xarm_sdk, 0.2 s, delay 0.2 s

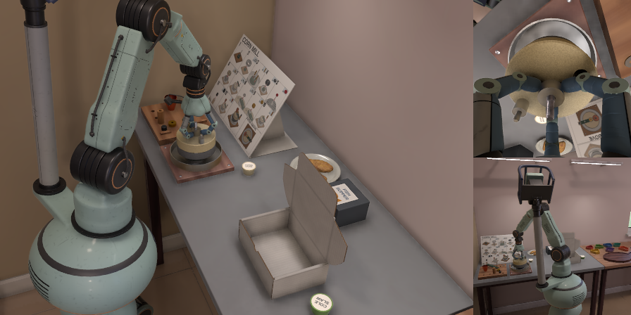R 397 159 110, -1 -1 -100, 98 17 -1, 31, tips 0 -25 133, 20 11 133, -20 12 132. Base. Camera -474 -962 1082, 55 58 -60, 74 -67 3
arm.set_servo_cartesian([397.4, 158.5, 110.2, -179.3, 0.2, 100.0])
arm.set_gripper_position(188)
arm.move_thumb(0.0, -24.9, 132.6)
arm.move_index(20.0, 11.1, 132.7)
arm.move_middle(-20.1, 11.7, 132.2)
base.move(0.0, 0.0, 0.0)

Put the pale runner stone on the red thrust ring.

arm.set_servo_cartesian([396.9, 158.3, 109.4, -179.3, 0.2, 100.0])
arm.set_gripper_position(277)
arm.move_thumb(0.0, -30.9, 132.6)
arm.move_index(29.0, 16.8, 132.3)
arm.move_middle(-25.9, 14.7, 132.2)
